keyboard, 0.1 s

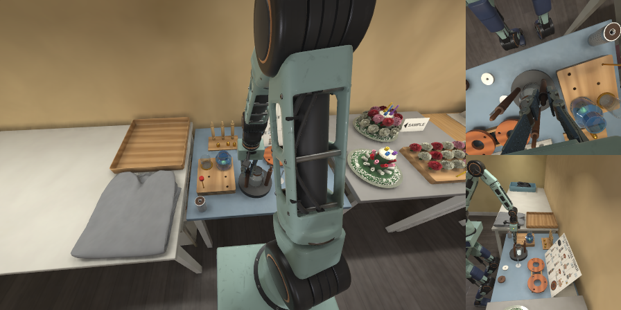R 66 614 417, 1 100 0, -100 1 -3, 19. Base. Camera 762, 0 76 64, 100 0 0

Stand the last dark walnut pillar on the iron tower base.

> z40
